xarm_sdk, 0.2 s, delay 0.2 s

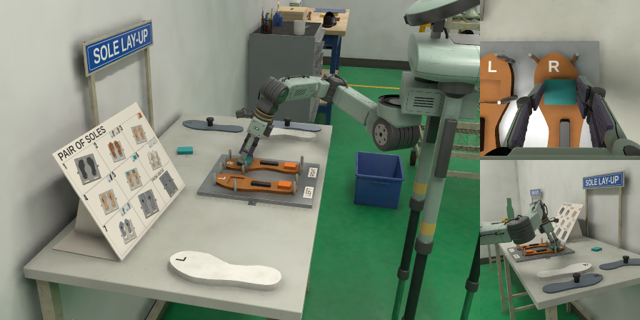R 703 49 53, 37 4 -93, 3 -100 -3, 55. Base. Camera 353 1550 712, 22 -89 -40, -97 -24 1
arm.set_servo_cartesian([703.2, 48.9, 52.9, -178.1, -21.9, 1.0])
arm.set_gripper_position(387)
base.move(0.0, 0.0, 0.0)

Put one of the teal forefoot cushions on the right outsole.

arm.set_servo_cartesian([703.1, 50.1, 39.0, -179.7, -23.8, 1.6])
arm.set_gripper_position(314)
